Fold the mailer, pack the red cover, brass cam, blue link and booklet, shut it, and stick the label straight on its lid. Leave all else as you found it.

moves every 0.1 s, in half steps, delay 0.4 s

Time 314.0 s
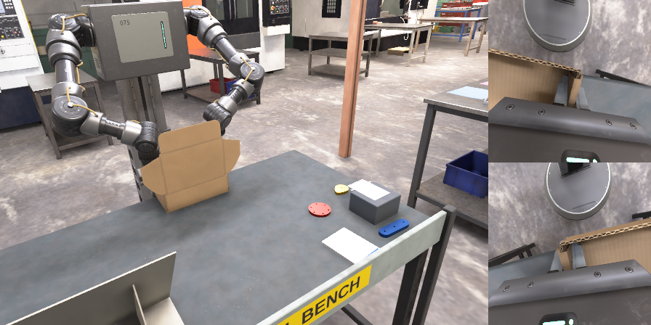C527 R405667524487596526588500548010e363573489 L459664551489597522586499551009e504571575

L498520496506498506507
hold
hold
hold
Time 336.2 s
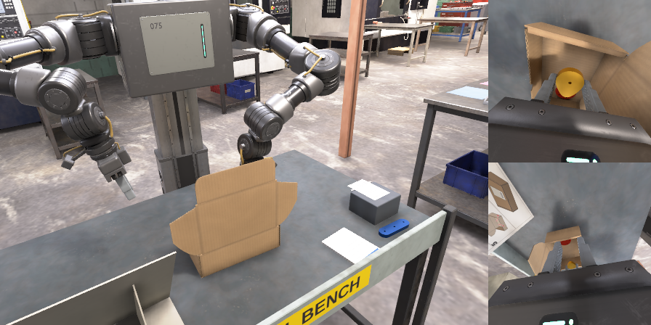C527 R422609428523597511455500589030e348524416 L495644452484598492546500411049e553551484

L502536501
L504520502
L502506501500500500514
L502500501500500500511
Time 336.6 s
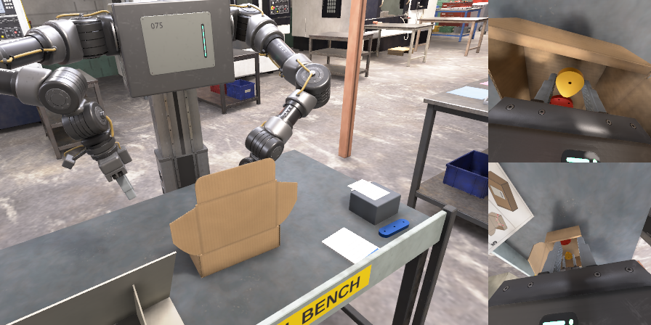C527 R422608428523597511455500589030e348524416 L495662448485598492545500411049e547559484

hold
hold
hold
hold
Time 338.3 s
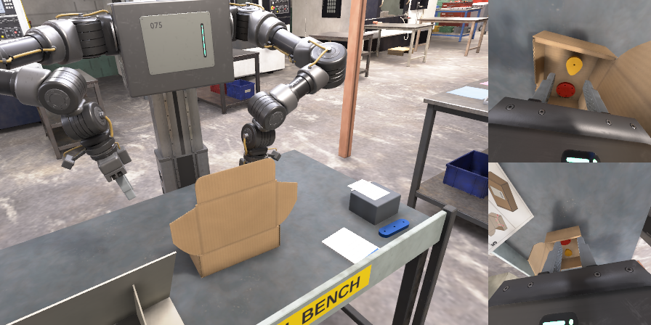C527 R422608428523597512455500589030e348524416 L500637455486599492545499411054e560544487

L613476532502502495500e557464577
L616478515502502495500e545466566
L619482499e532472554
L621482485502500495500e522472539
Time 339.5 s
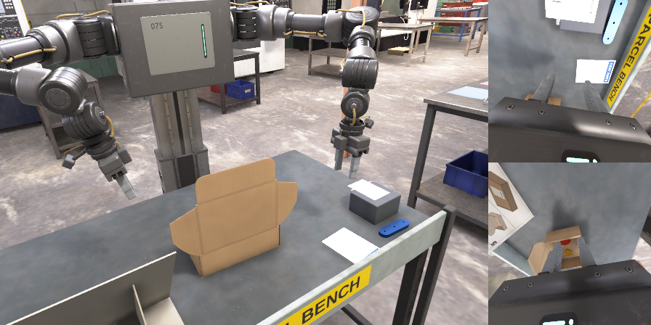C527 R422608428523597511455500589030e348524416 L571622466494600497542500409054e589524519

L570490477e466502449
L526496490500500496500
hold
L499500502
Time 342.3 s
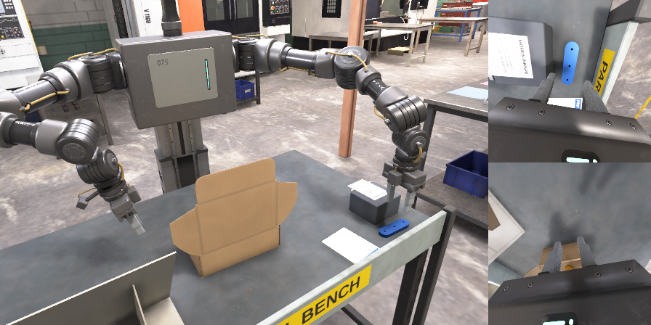C527 R422638428523597511455500589030e348552416 L610646454500600500540500409054e580552503

hold
L500538500502494501495
L500574500502488501500
L502584501502488501500
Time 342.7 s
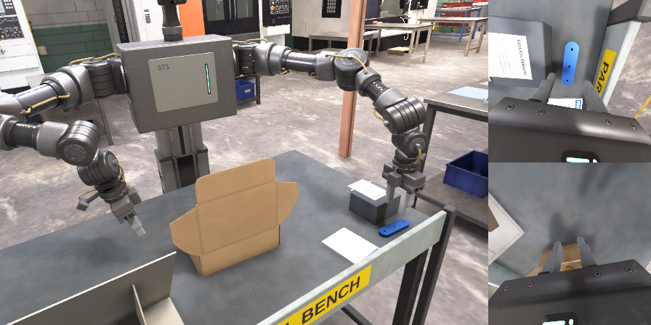C527 R422638428523597511455500589030e348553416 L610647454500600499541499409054e581552504

L503572499500490500500
L502556501
L500540500
L498522499
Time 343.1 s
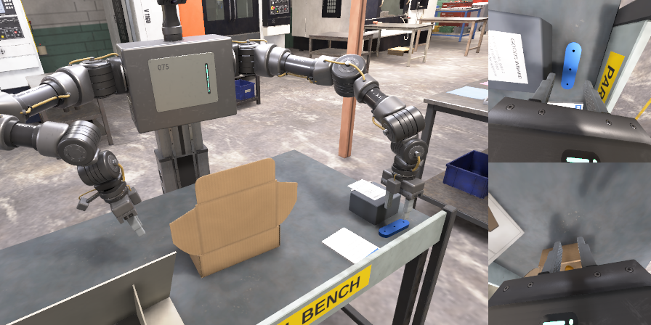C527 R422638428523597511455500589030e348553416 L610655454500600500544500410049e578559501

L500508500
hold
L500500500500500500460
L500500500500500500460
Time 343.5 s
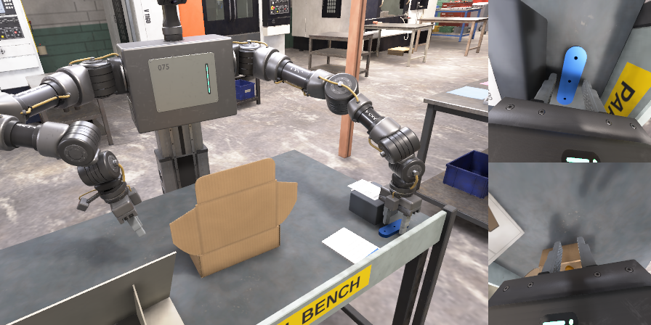C527 R422638428523597511455500589030e348553416 L610666454499600501548501412049e572570497

L500500500500500500460
L500500500500500500464
L500498500
L500488500
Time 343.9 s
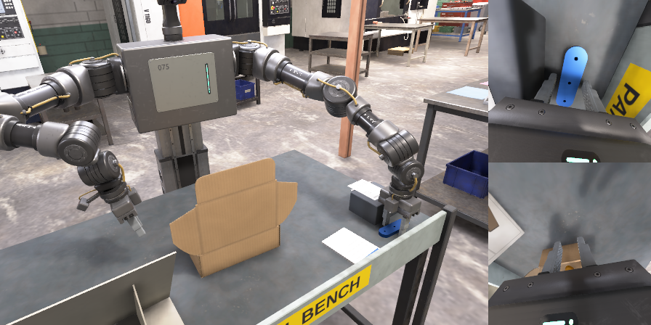C527 R422638428523597511455500589030e348553416 L610668454500600500548501412049e572571497

L500476500
L500470500
L500470500
L499480502
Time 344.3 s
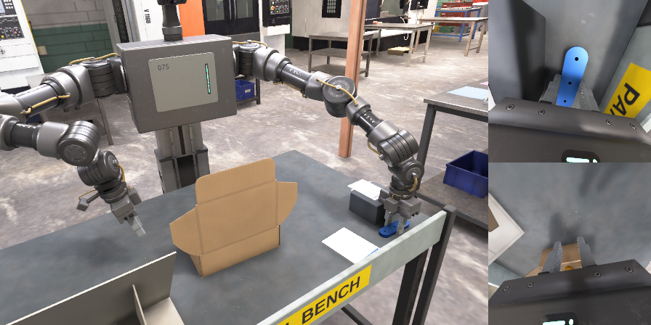C527 R422638428523597511455500589030e348553416 L610668454500600501548501412033e572571496

hold
hold
hold
R500496500 L500496500
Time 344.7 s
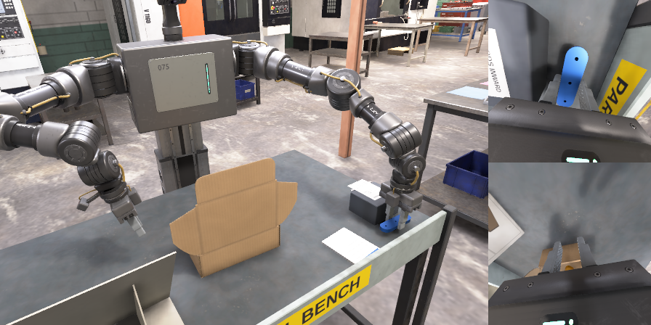C527 R422638428523597511455500589030e348553416 L610662454500600500548500412033e575566498

R500486500e500486500 L500484500e500484500
R499472502e500470500 L500470500e500470500
R499458502e497460501 L500456500e502458501
R499450502e497456501 L499450502e505452504
R500450500e497456501 L500450500e505452504
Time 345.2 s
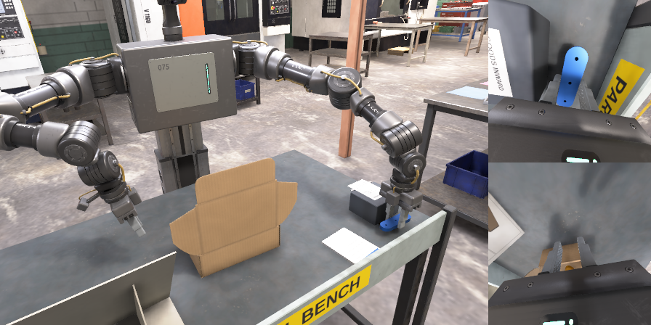C527 R422638428523597512455500589030e348553416 L610662454500600500548501412033e575565499

R500464500e500464500 L500462500e500464500
R500466500e500466500 L500464500e500466500
R500470500e500468500 L500468500e498468499
R499466502e500466500 L500464500e500464500
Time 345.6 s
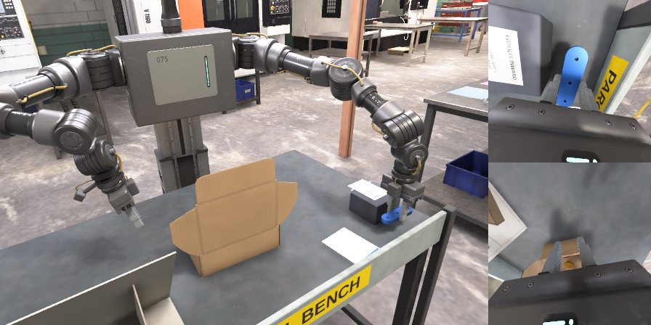C527 R422631428523597511455500589030e348545416 L610655454500600500548501412033e576557499

R499466502e500466500 L497466501e500466500
R500464500e500464500 L499464502e500464500
R500462500e500462500 L499462502e500462500
R500462500e500460500 L500460500e500460500
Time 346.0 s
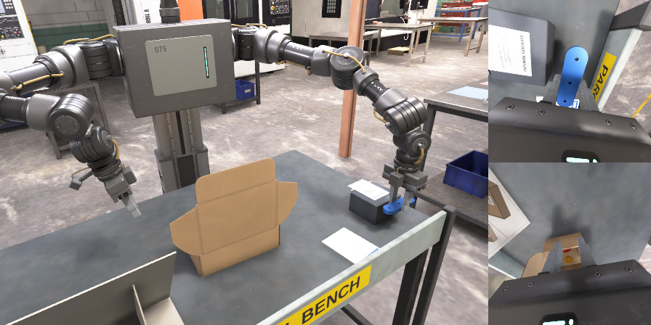C527 R422623428523597511455500589030e348538416 L610646454500600500548501412033e576549499

R499464502e500462500 L500462500e498462499
R500472500e500466500 L500470500e494470495
R500486500
hold
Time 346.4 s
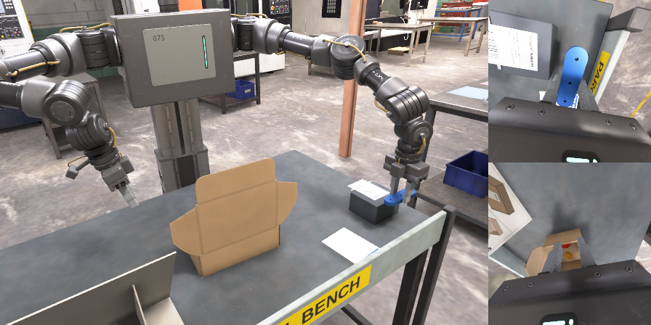C527 R422614428523597511455500589030e348530416 L610638454500600500548501412033e576541499

L500500500
hold
hold
L456502515499500502500
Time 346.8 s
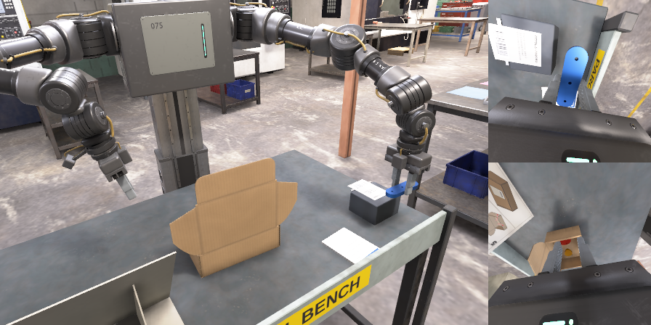C527 R422608428523597511455500589030e348523416 L610632454500600500548501412033e575535499

R497498501 L415502527e556488574
L396494530497500503500
L386496534496500505500
L379500535498502505500
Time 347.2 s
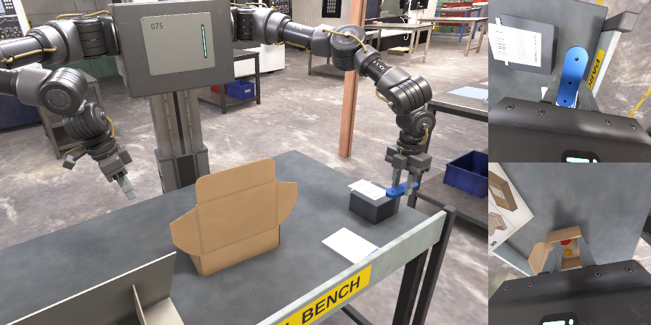C527 R422609428523597512455500589030e348523416 L610632454500600500548501412033e575536499

L374500535498502505500
L374500535498500505500
L376502536499500506500e501510507
L377504534499500506500e494512493
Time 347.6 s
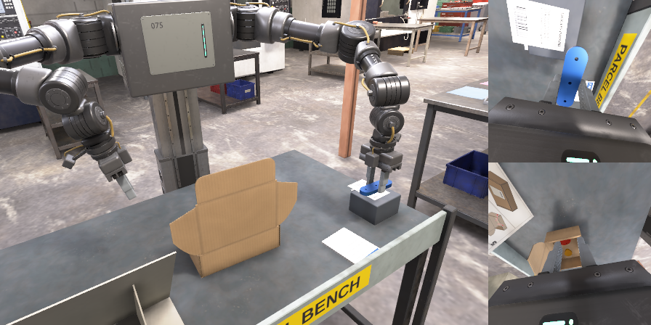C527 R422608429523597511455500589030e348523416 L590633460498600499548500412033e586534514

L375502529498500505500e487518481
L377502519498502505500e479522469
L377504505
L379506491498502504500
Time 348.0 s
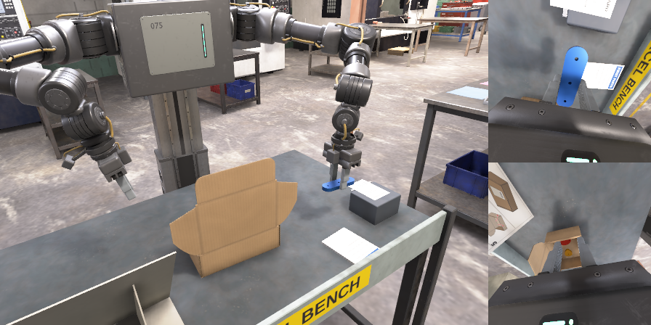C527 R422609428523597512455500589030e348523416 L564633468495600497548499412033e588536519

L379506480498500505500
L379506471499500506500
L382506464498502505500e428522421
L380506461498502505500e419520422
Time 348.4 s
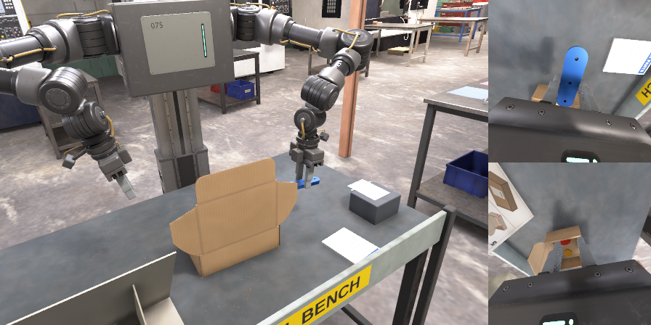C527 R422608428523597511455500589030e348523416 L537634472492600495547499412033e583540513

L382506460e414522428
L391514464498500504500e414524439
L403524467
L428542476497502501500
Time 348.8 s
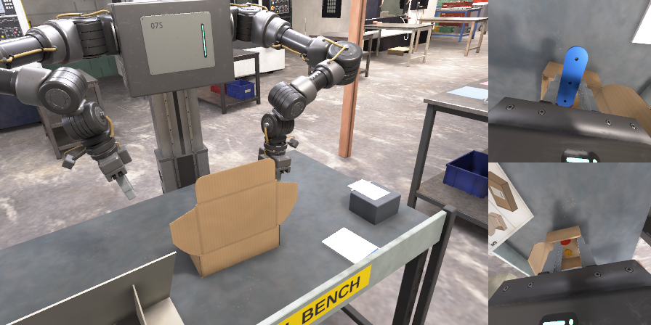C527 R422608428523597511455500589030e348523416 L515635467489599494547500412033e570547497

L456560485499502497500
L477576492e458556505
L492582499502500496500
L502576501
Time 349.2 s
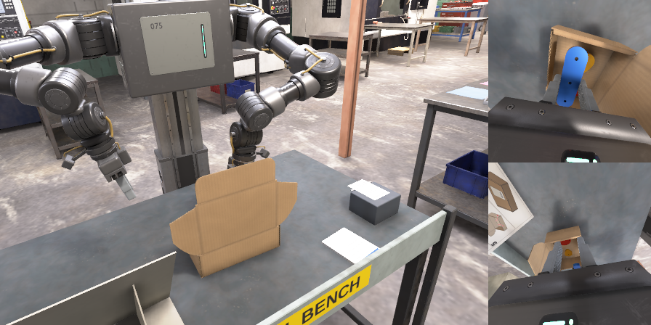C527 R422609428523597511455500589030e348523416 L488639458486599493546500411033e552552483

L504560502501500498500
L504546502
L502538501
L500526500
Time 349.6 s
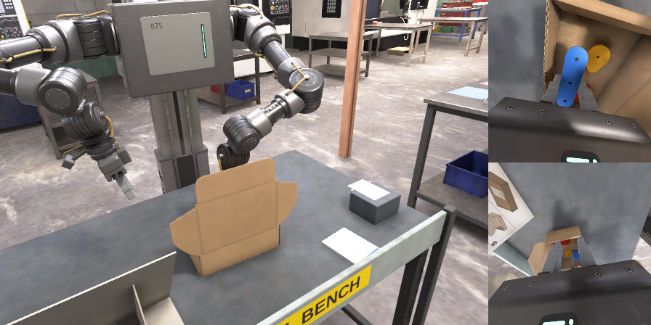C527 R422608428523597511455500589030e348523416 L481654455488599494545500411033e541563483

L499510502498500499514
L502504501498500499510
hold
hold
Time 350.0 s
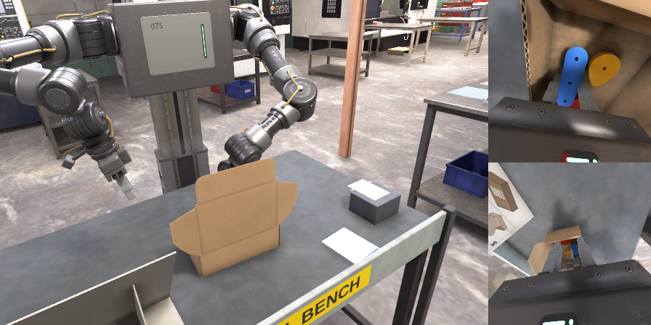C527 R422608428523597511455500589030e348523416 L482665455489599495545500411033e538569485

hold
hold
hold
L499482502
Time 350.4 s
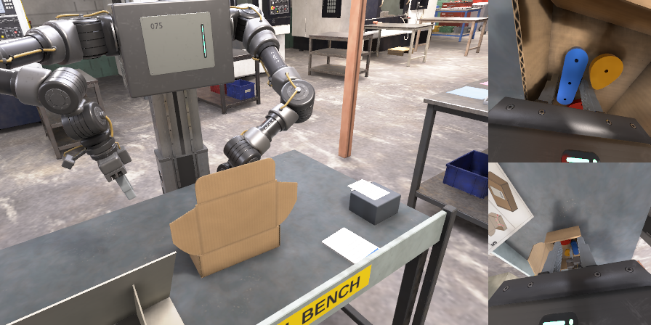C527 R422609428523597511455500589030e348523416 L482667455490599494545499411044e537570485

L500454500
L501424498499500502500
L500402500498498505540e535446485
L513398506498494505540
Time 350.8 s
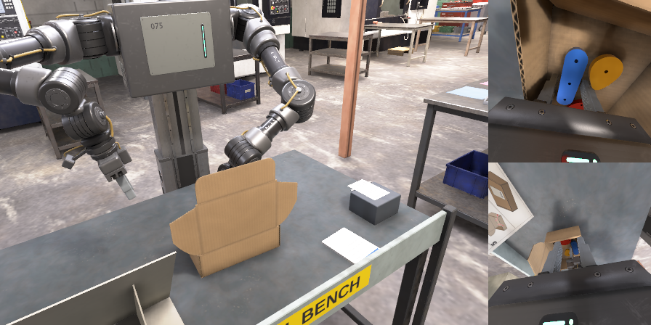C527 R422608428523597511455500589030e348523416 L482667455490599494545499411044e537570485

L528410511499486506540
L554434520500474504540
L585456530499462502540
L608476538500452500538
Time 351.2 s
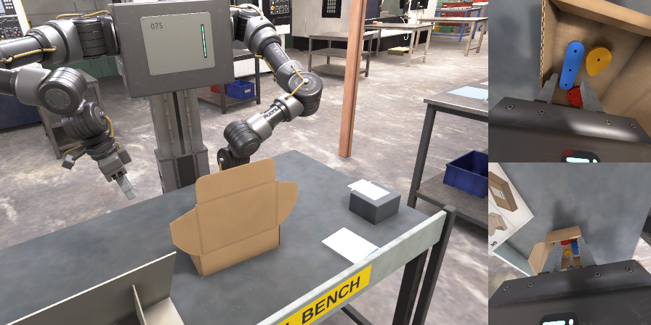C527 R422608428523597512455500589030e348523416 L482652455488599493546499411044e543562483

L620486541500444500500e592482577
L621492542502442501500e587480584
L622492540502442501500e582480590
L617494529500442500500e568484586
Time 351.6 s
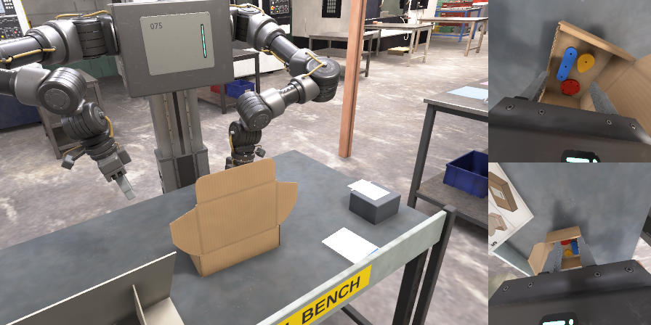C527 R422609428523597512455500589030e348523416 L490638458486598490558499418079e557554488

L612498514500444500500e554482575
L609502492500444500500
L603504468500442500500
L596508445500442500500
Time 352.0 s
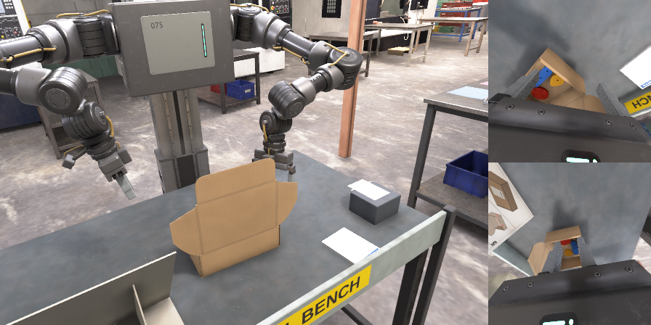C527 R422608428523597511455500589030e348523416 L515635467491598485586500448110e576550506

L589510424501442498500
L584512411501442498500
L581514403498444499500e468500444
L578520406498446499500
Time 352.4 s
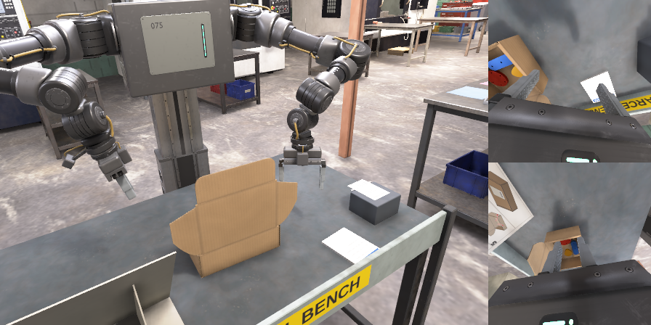C527 R422608428523597511455500589030e348523416 L542635467499598482600500494110e584547518

L569528417498452499500
L545556446499464497500
L517590477499482497500
L501582498501494498500
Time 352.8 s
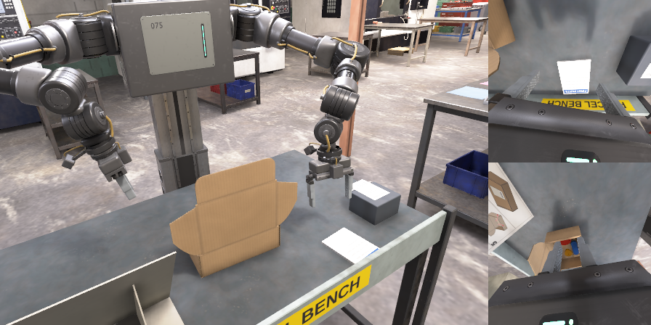C527 R422608428523597511455500589030e348523416 L560638449506599484593500536110e580547511

L497542503
hold
hold
hold
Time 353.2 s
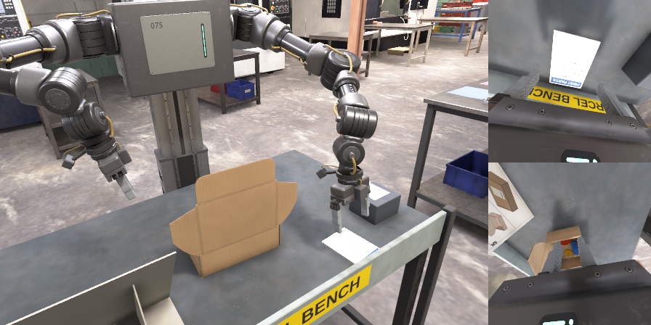C527 R422609428523597511455500589030e348523416 L571649437510599486580500560110e570554501

hold
L502522505495502506500
L506542511491504511500
L507544510491502509500
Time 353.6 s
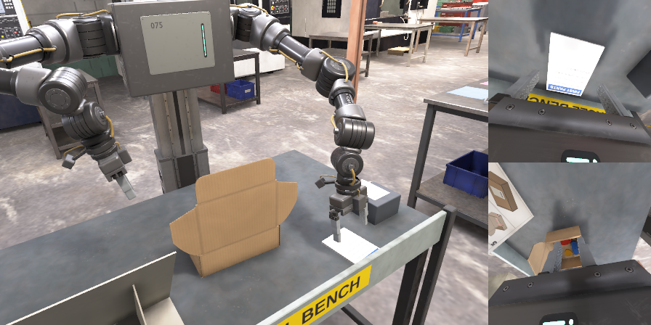C527 R422608428523597511455500589030e348523416 L570655437511599486580500560110e568557500

L504534500
L502530495
L501528494
L496518494
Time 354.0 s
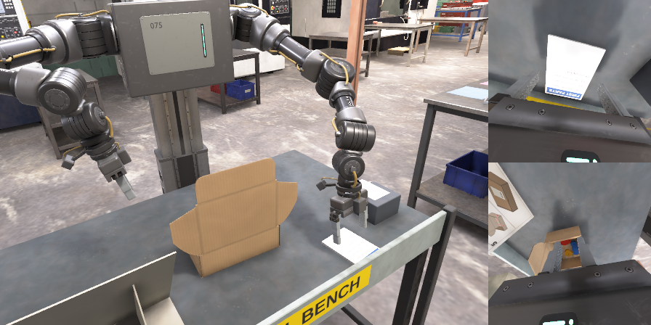C527 R422609428523597512455500589030e348523416 L571659438507598483581504559110e568560503

L494506495
L494500495
L493500497
L495500498503500497500
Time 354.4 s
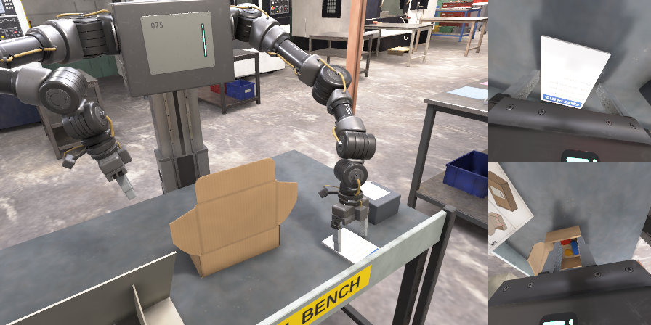C527 R422608428523597511455500589030e348523416 L572665438505598481581507559110e565564502

L497502497505500494500
L499504497506498492500
L500504500506498492500
hold
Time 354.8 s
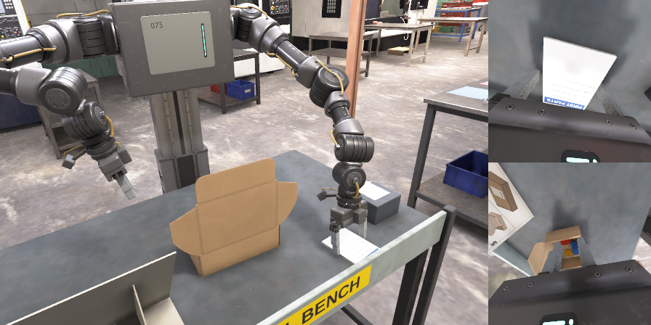C527 R422608428523597511455500589030e348523416 L570667437505598481581507559110e563564501

hold
hold
L500500500500500500460
L500500500500500500460
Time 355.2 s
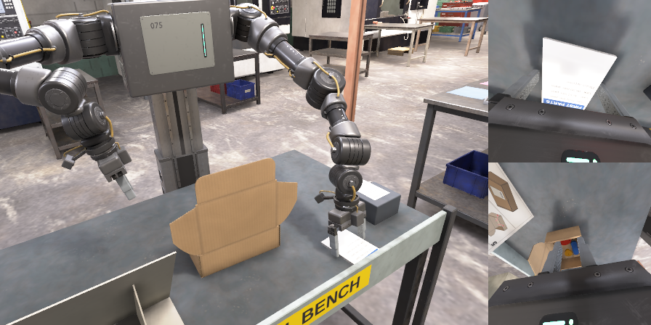C527 R422609428523597511455500589030e348523416 L570668436510598485580501560110e560565497

L500500500500500500460
L500500500500500500460
L500500500500500500490
L500500500500500500490
